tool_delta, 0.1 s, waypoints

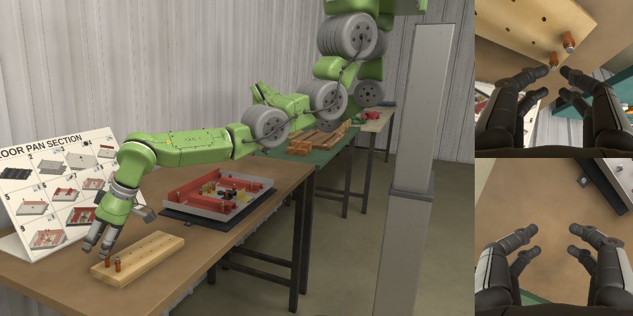R 98 383 1503, 1 100 0, -96 1 -27, 43, tips 19 -30 147, 18 30 147, -18 29 146, -18 -29 146. L -313 428 747, -42 91 1, -1 0 -100, 15, tips 19 15 147, 18 -15 146, -18 -16 146, -18 16 146. Base. Camera 1352, 1 27 96, 100 -2 0

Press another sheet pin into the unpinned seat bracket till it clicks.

R500500500500500500499t500500500i500500500m500500500r500500500 L504500507499500499498t500498500i500501499m500502500r500499500 B500500500
